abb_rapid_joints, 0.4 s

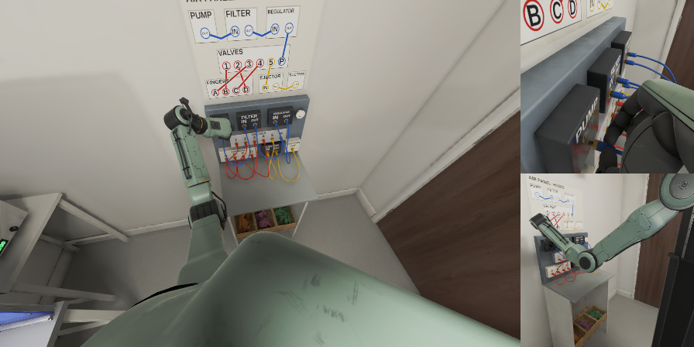R joints 44 44 80 -43 -99 95, 499 -603 1075, 29 -42 -86, -82 -58 0, 0, tips 21 43 127, 25 67 131, 8 54 76, -13 52 68. Torso joints 652. Base. Head -65 52. Camera 61 -69 1625, 26 -56 -79, -91 -42 0
MoveAbsJ [43.6,44.1,80.4,-42.9,-99.0,94.6], vmax, fine, tool0;
g_MoveTo 0.0;
Set_thumb [21.0,42.6,127.5];
Set_index [24.6,66.6,130.9];
Set_middle [8.2,53.9,76.2];
Set_ring [-13.4,51.9,67.8];
Set_torso [651.6];
Set_base [0.0,0.0,0.0];
Set_head [-65.5,51.9];

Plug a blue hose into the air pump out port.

MoveAbsJ [43.4,45.3,78.4,-42.9,-98.4,95.3], vmax, fine, tool0;
g_MoveTo 0.5;
Set_thumb [24.3,64.8,113.9];
Set_index [29.0,45.8,117.6];
Set_middle [8.2,54.0,76.2];
Set_ring [-13.4,51.2,68.1];
Set_base [0.2,0.0,0.0];
Set_head [-65.4,52.0];
